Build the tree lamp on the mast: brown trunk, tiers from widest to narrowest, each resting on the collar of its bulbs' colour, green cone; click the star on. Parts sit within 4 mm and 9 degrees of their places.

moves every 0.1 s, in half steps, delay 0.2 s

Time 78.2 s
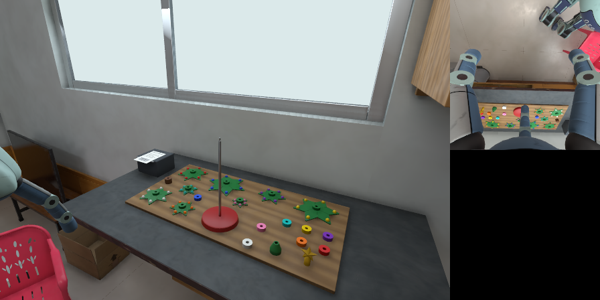C521 R435555303501600500447500585142t500418647i571541647m429541647e355459313

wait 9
R499496503t500501500i499500500m501500500
R494472516500502500500t500512500i490494500m510494500
R488448533503506501500
R480442554505510502500t500511499i491495499m509495499
R473446573508512503500t500507499i491495499m509495499
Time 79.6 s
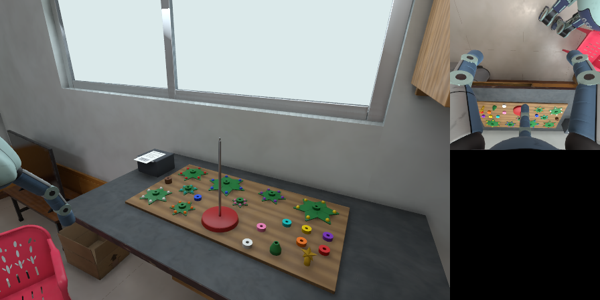C521 R434550306501600501449500586129t500428647i563536647m437536647e352458313

R470454581508514503500t500506500i490495500m510495500
R470460583508514503500t500505500i490494500m510494500
R470468581508514503500t500506500i489494500m511494500
R470472583508514503500t500507500i490494500m510494500
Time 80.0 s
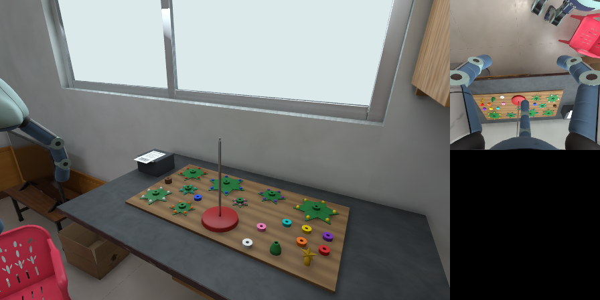C521 R428539323500600506457495590107t500436647i552530647m448530647e344458312

R470474583508514503500t500508500i490494500m510494500
R470476583508514503500t500508500i490494496m510494496
R470476583510514502500t500508500i490494493m510494493
R470478583510514502500t500509500i489494489m511494489
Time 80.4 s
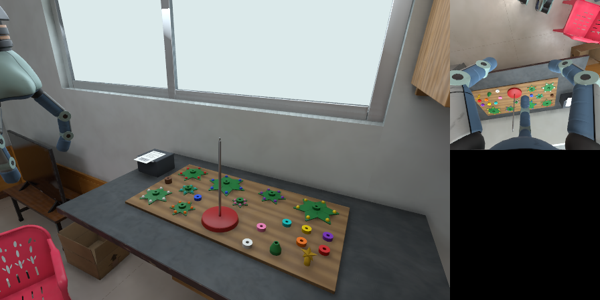C521 R421533341499599511467489594082t500445647i540523646m460523646e340458309

R469480583511514504500t500510499i489494489m511494489
R470480583509514505500t500512494i490494493m510494493
R471482584508514503500t500512490i491494496m509494496
R471484584510514502500t500512488i491494499m509494499
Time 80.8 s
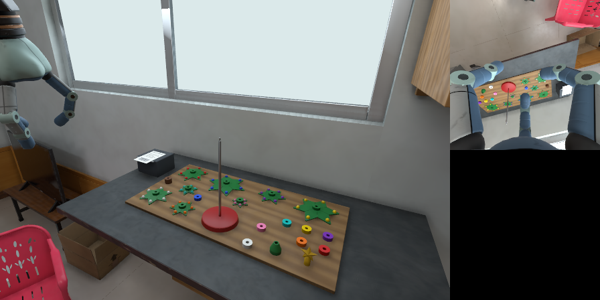C521 R415528359498599517477483596053t500457645i526516634m474516634e341458306

R469482583510514502500t500511491i489494499m511494499
R470482583508514503500t500509495i489494500m511494500
R471484584508514503500t500507499i495498500m505498500
R472488580510512502500t500505500i496497500m504497500
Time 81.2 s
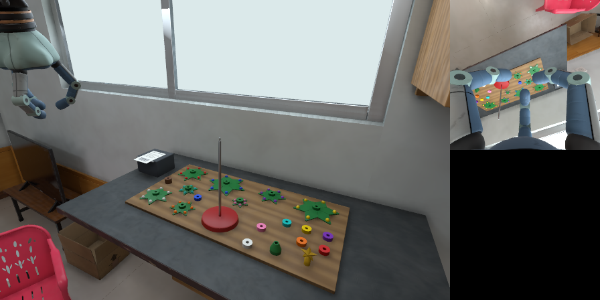C521 R408524377499598522488478597026t500471633i515509633m485509633e345458305

R477490562507510501500t500505500i497498500m503498500
R484492544505508502500t500511500
R492496523t500504499i497498498m503498498
Rt500509495i489494492m511494492
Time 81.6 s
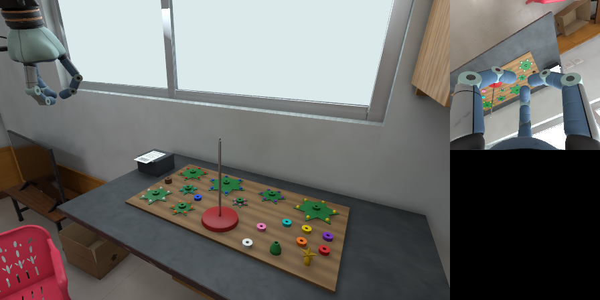C521 R403522391499596526496474596014t500479633i511506633m489506633e349458307

Rt500505500i500501500m500501500
Rt500504501i502501502m498501502
Rt500502503
Rt500503497i495497496m505497496 B505497504
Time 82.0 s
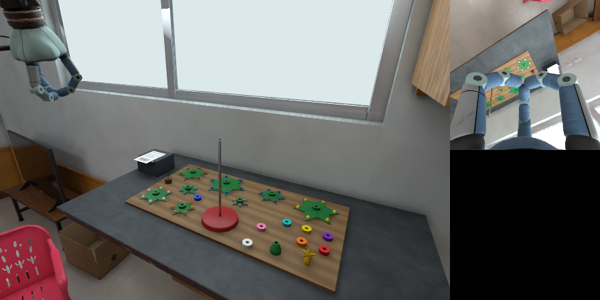C521 R403522392499596527496473596005t500487632i508505631m492505631e349458307

Rt500501500i501501500m499501500 B515492511
B526485519
Ri503502502m497502502 B535480526
B543476532
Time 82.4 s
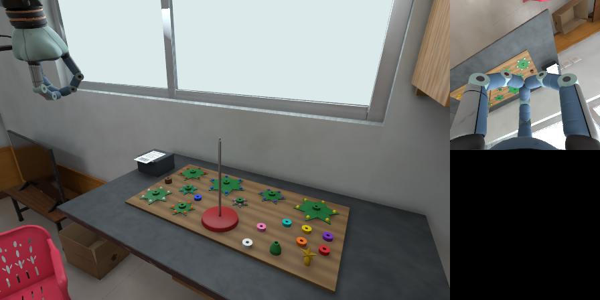C521 R406521394498596527493473596005t500488632i509505631m491505631e356458307

B550473537
B555470541
B556470542
B557470543
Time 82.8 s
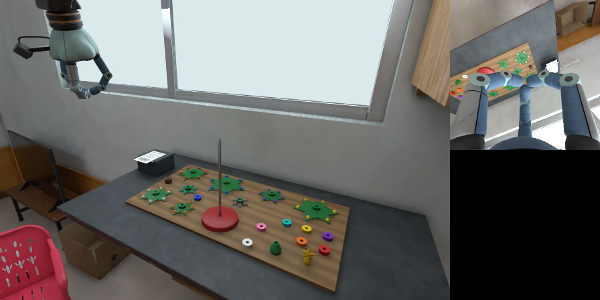C521 R421522401495596527483473595007t500488632i510506632m490506632e379458310

B555471541
B551472538
R498500501 B546475534
B538479529
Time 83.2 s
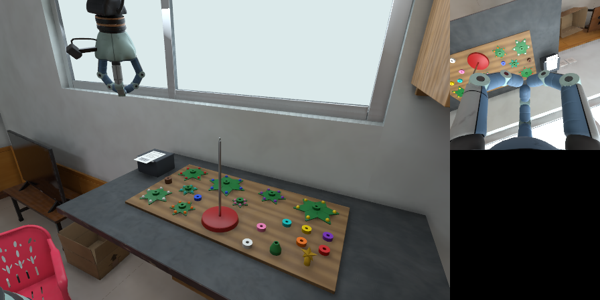C521 R436522412492596526471473592007t500488632i510506632m490506632e406458317

B529484522
B519489514
B509495507
hold
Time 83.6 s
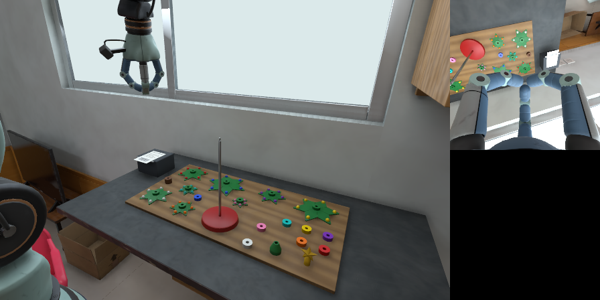C521 R445522420490596525465473590007t500488632i510506632m490506632e421458322

hold
hold
hold
hold
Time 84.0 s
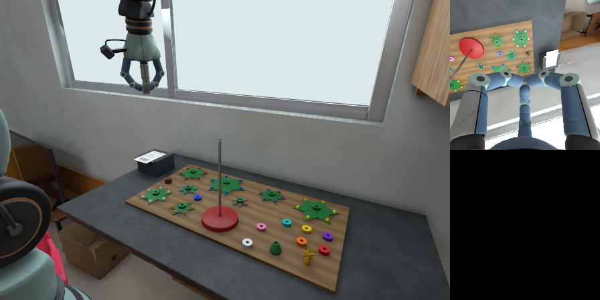C521 R444522420490596525465473589007t500488632i510506632m490506632e421458322

hold
hold
R501512506
R501526513
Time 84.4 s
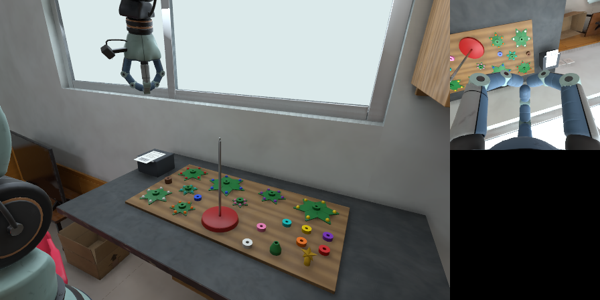C521 R444522420490596525465473589007t500488632i510506632m490506632e421458322

R501544523503498501500
R501560532508494503500
R500578541511492504500
R500588546511492504500
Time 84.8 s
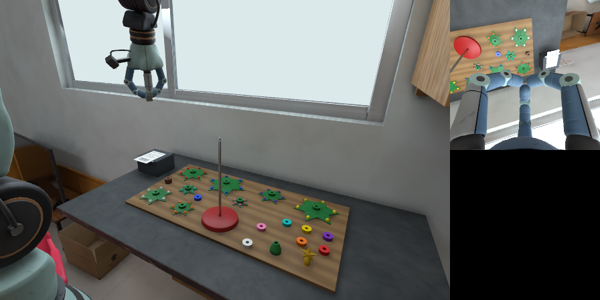C521 R444531425488595527463470588007t500488632i510506632m490506632e423458326

R501592548511492504500
R500596550511490504500
R502596549511490504500
R501596548511492504500
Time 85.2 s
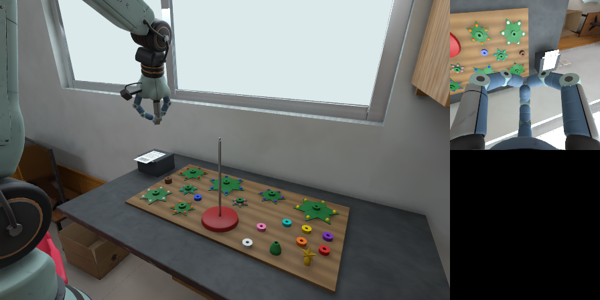C521 R445548434484593532459464584007t500488632i510506632m490506632e426460335

R501596548509492505500
R500594546509492505500
R500596546509494505500
R500596546508494503500
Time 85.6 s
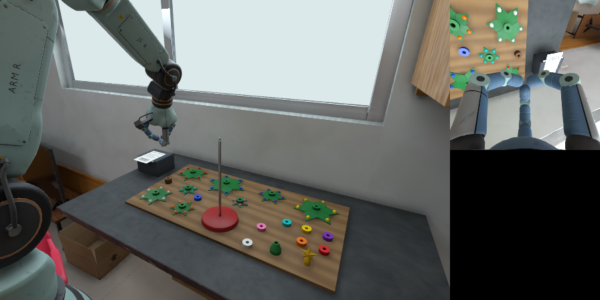C521 R445568444479590537455457579007t500488632i510506632m490506632e432464350

R500596546508494503500
R500594546508494503500
R500586541506494504500
R501574537506496504500
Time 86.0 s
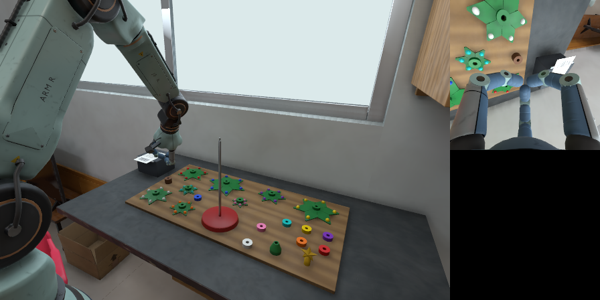C521 R445592455474588540453452574007t500488632i510506632m490506632e440477370

R499556527505498502500
R499538518503498501500
R500518509
hold
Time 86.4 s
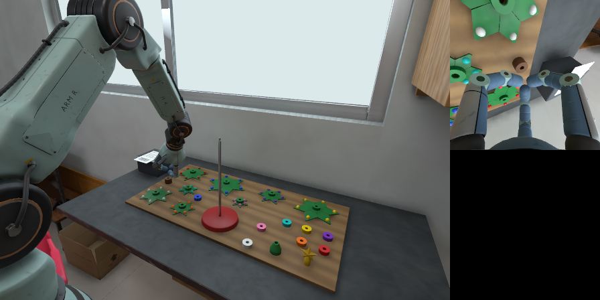C521 R445604461471586542452449571007t500488632i510506632m490506632e444486380

R500500500
hold
Ri493496501m508496501
Ri506503506m494504506
Ri508504506m492505506
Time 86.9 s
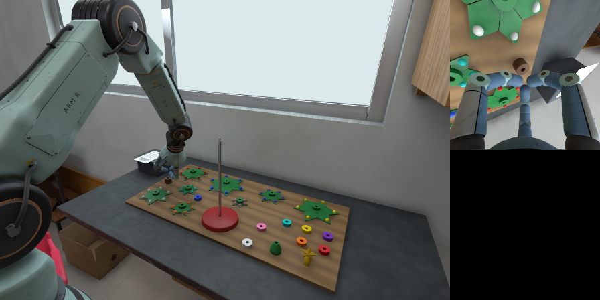C521 R445605462471586542452449571006t500488632i509505633m491505633e444486381

Ri511506507m488507507
Ri508505506m492504506
Ri505503505m495503505
Ri505503504m496502504
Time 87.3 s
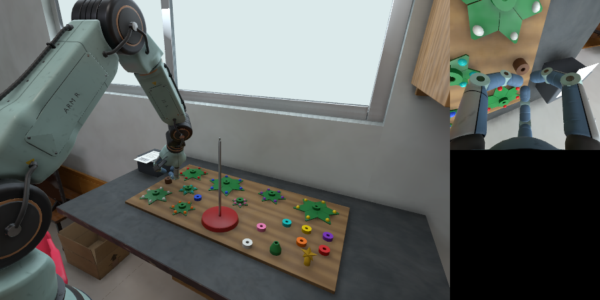C521 R445605462471586542452449571020t500488632i518510641m482511641e444486381

Ri505503504m495503504
hold
hold
R500512496502500499500
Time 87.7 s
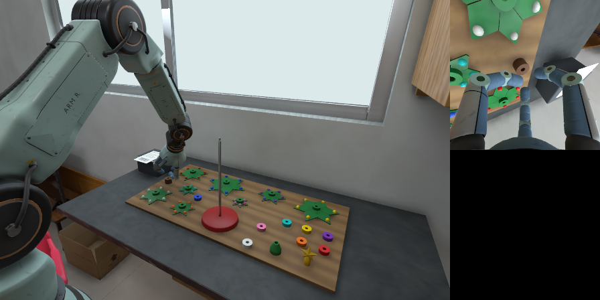C521 R445605462471586542452449571028t500488633i524514646m476514646e444486381

R499524494
R499530494
R501532497
R502526499
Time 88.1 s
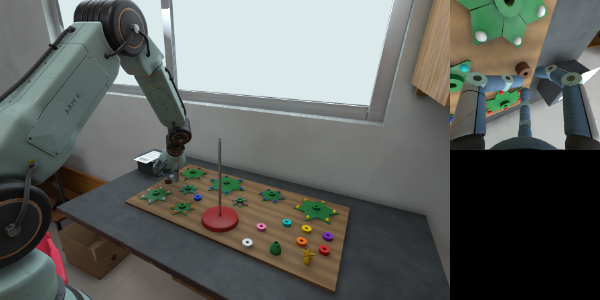C521 R445609461471586543451448570029t500488632i524514646m476514646e445488382

R500518500
R499510498
hold
R500500500
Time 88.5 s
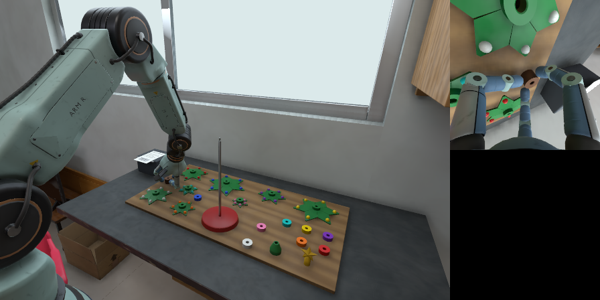C521 R445614460471586543451448571029t500488632i524514646m476514646e446491384

hold
Ri496498501m504498501
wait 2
Ri496498499m504497499
Ri497498499m504498499
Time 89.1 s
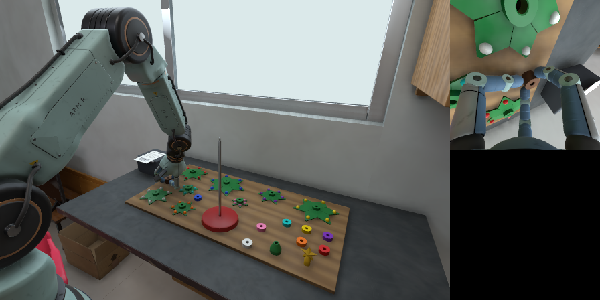C521 R445614460471586543451448571025t500488632i521512647m478513647e446491384

Ri494497499m506496499
Rm506497499
Ri494498499m507497498
Ri492498498m508498497
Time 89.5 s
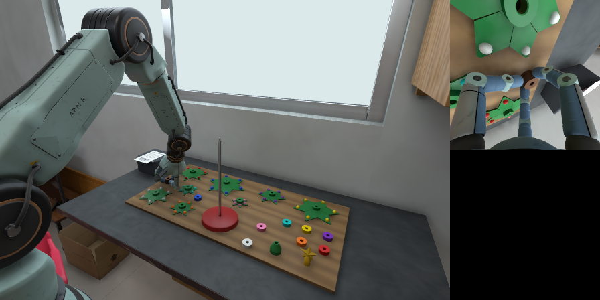C521 R445613460471586543451448571022t500488632i520511647m480510647e446491384

Ri491498497m509498497
Ri491499497m509499497
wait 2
R500496500
R500490500
R502478499
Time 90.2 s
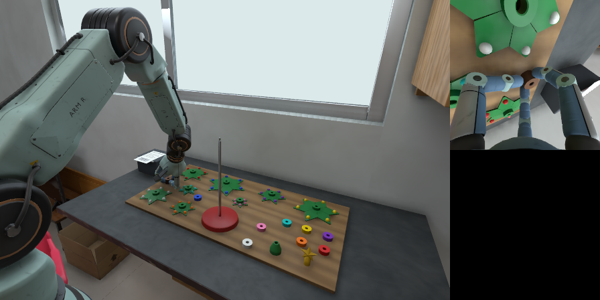C521 R445613460471586543451448571021t500488632i520511647m480511647e446490384

R503464497
R509444490
R516426482
R527414471
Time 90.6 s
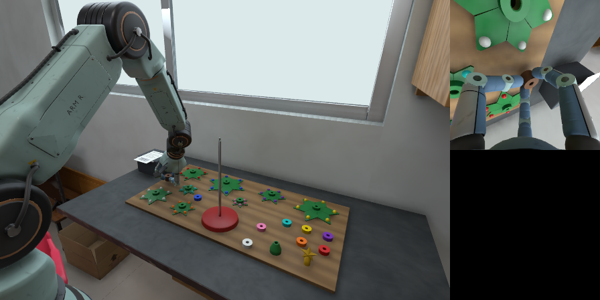C521 R445607460471586543451448570021t500488632i520510647m480511647e444485379

R536406463500502500500
R541406454
R546410450501502502500
R548414449
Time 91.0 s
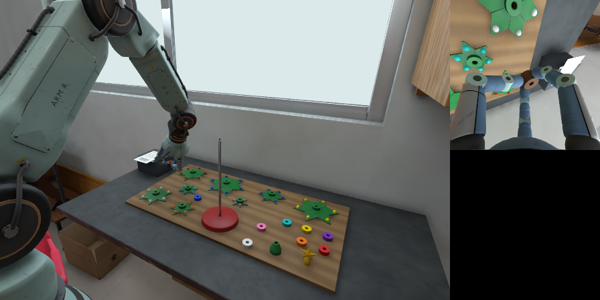C521 R452588453472586544452448571021t500488632i520510647m480511647e442474366

R550416445498502501500
R554422444498502501500
R555422441500502500500
R557426440500502500500
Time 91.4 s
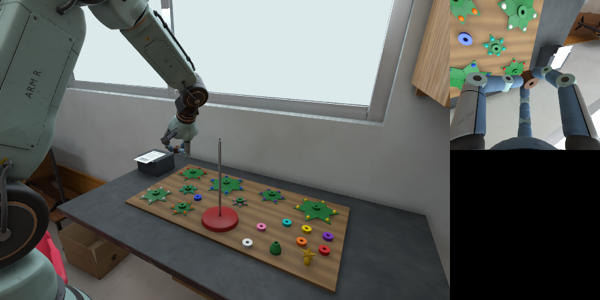C521 R462570441472585544453448571021t500488632i520510647m480511647e440467352

R558426438500504500500
R562432436
R565436433500502500500
R567446427499504503500
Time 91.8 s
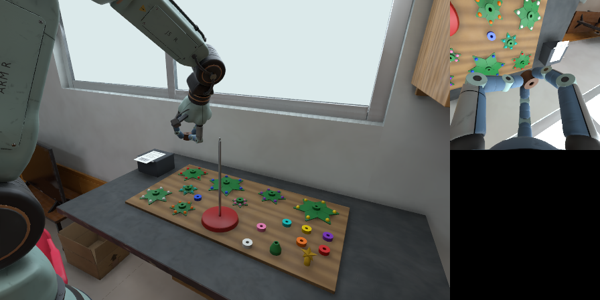C521 R474554428473585545455447572021t500488632i520510647m480511647e437463342

R566456426
R564472431500502500500
R556488439500502500500
R544500450500502500500
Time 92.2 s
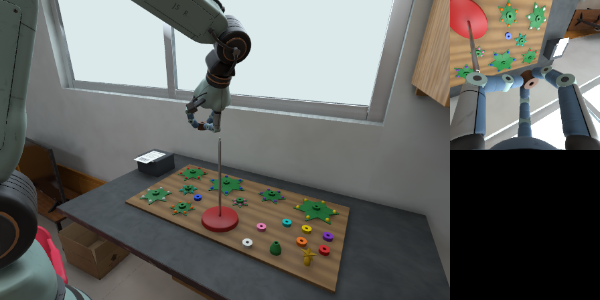C521 R488543412473585546457447573021t500488632i519510647m480511647e437462337

R529506466
R514506483
hold
hold
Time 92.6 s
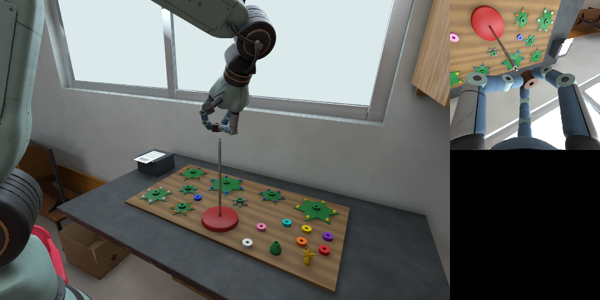C521 R496543402474585547458447573021t500488632i519510647m480511647e439462336

hold
R502502499
R504506498
R506508498
R504510498
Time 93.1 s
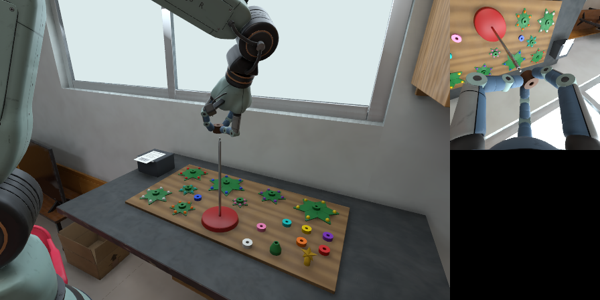C521 R497543402474585546458447574021t500488632i519510647m480511647e439462337

R502510499
R501510502
R501510502
R500512500
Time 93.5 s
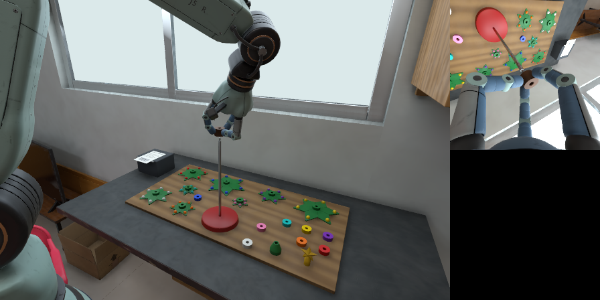C521 R497545402474585546458447574021t500488632i519510647m480511647e440463337

R500512500
R500510500
R500510500
R500512500
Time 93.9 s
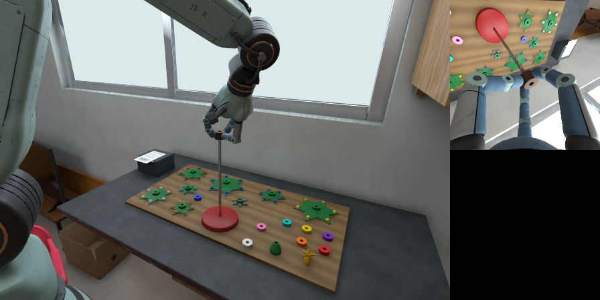C521 R498548402474585546458447574021t500488632i519510647m480511647e441463337

R500512500
hold
hold
hold
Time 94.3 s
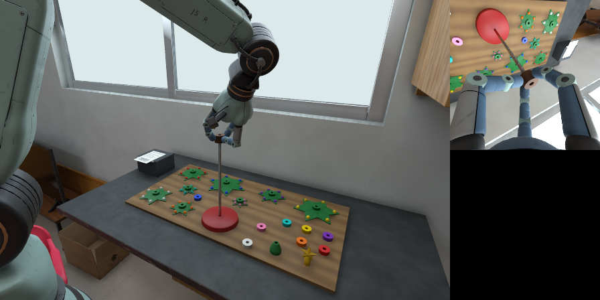C521 R498550402474585546458447574021t500488632i520510647m481511647e442463338

R500520500
R500546500
R500572500
R500590500
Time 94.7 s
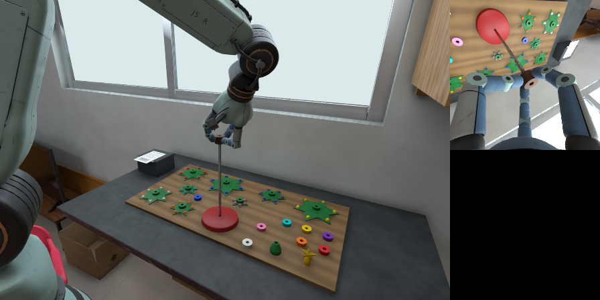C521 R498553402474585546458447574021t500488632i519510647m480511647e443464339

R498598501
R498602501
R500600500
R500600500
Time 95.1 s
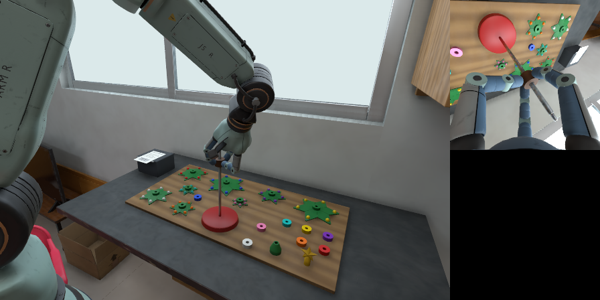C521 R498570402474585546458447573021t500488632i519510647m480510647e450467342

R500598500
R500598500
R497586499
R497572499
